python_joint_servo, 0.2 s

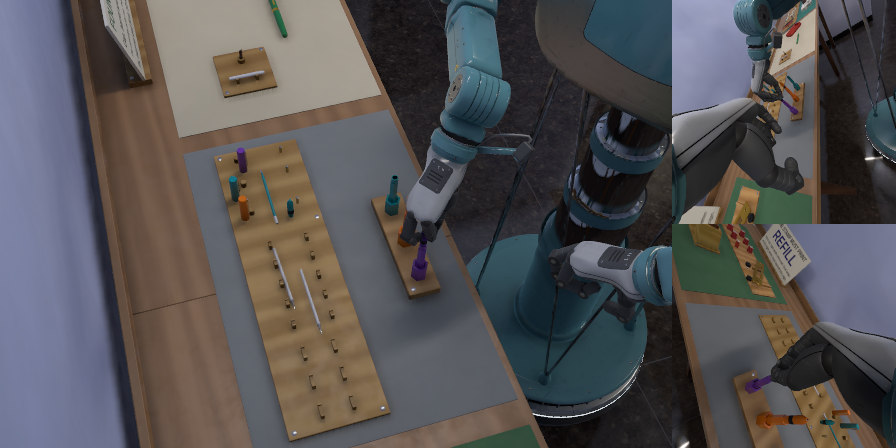R joints 6 15 -31 105 -6 -71 37, 415 -140 127, -1 1 -100, 100 -3 -1, 0, tips 16 39 124, 20 44 123, 4 55 125. L joints 79 37 -108 91 -69 37 126, 421 99 206, 0 0 -100, 0 100 0, 29, tips 16 -17 107, 16 -77 108, 6 -44 75. Torso joints 495. Base. Camera 1018 160 1097, -45 -35 -82, -62 79 0
right.servo_j([0.106, 0.258, -0.544, 1.838, -0.104, -1.243, 0.653])
right.gripper.move(0.000)
right.move_thumb(0.016, 0.039, 0.124)
right.move_index(0.020, 0.044, 0.123)
right.move_middle(0.004, 0.055, 0.125)
left.servo_j([1.377, 0.645, -1.882, 1.582, -1.209, 0.645, 2.206])
left.gripper.move(0.029)
left.move_thumb(0.016, -0.017, 0.107)
left.move_index(0.016, -0.077, 0.108)
left.move_middle(0.006, -0.044, 0.075)
torso.move(0.495)
base.move(0.000, 0.000, 0.000)

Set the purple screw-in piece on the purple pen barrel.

right.servo_j([0.193, 0.156, -0.662, 1.725, -0.376, -1.526, 1.196])
right.move_thumb(0.014, 0.047, 0.122)
right.move_index(0.020, 0.045, 0.123)
right.move_middle(0.005, 0.048, 0.122)
left.servo_j([1.376, 0.643, -1.881, 1.578, -1.207, 0.646, 2.204])
left.move_thumb(0.015, -0.016, 0.107)
left.move_middle(0.006, -0.044, 0.074)
